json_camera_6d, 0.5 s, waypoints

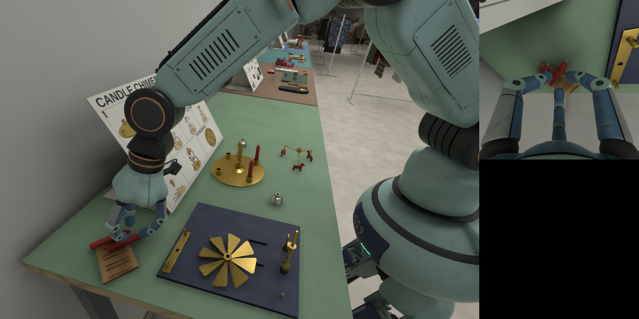R -214 138 447, -34 86 38, 54 51 -67, 26, tips 0 -21 147, 18 10 147, -18 10 147. Base. Camera 423, 8 -83 -55
{"arm": {"position": [-0.214, 0.138, 0.447], "rotation": [0.773, 0.022, 0.634, 0.537, 0.511, -0.671], "gripper": 0.026, "thumb": [0.000, -0.021, 0.147], "index": [0.018, 0.010, 0.147], "middle": [-0.018, 0.010, 0.147]}, "base": [0.000, 0.000, 0.000]}

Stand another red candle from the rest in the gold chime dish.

{"arm": {"position": [-0.210, 0.139, 0.450], "rotation": [0.733, 0.002, 0.680, 0.595, 0.483, -0.643], "gripper": 0.025, "thumb": [0.000, -0.021, 0.147], "index": [0.018, 0.011, 0.147], "middle": [-0.018, 0.010, 0.147]}, "base": [0.000, 0.000, 0.000]}
